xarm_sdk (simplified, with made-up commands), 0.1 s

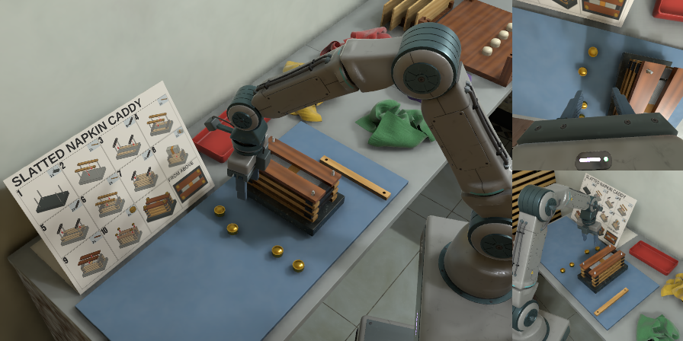R 574 -52 145, 2 0 -100, -17 -99 -1, 54. Base. Camera 350 760 1091, 17 -66 -73, -97 -24 0
arm.set_servo_cartesian([574.5, -52.1, 144.6, -179.7, -0.8, -9.8])
arm.set_gripper_position(418)
base.move(0.0, 0.0, 0.0)

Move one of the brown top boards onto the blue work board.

arm.set_servo_cartesian([547.7, -88.8, 166.5, -179.7, -0.3, -14.2])
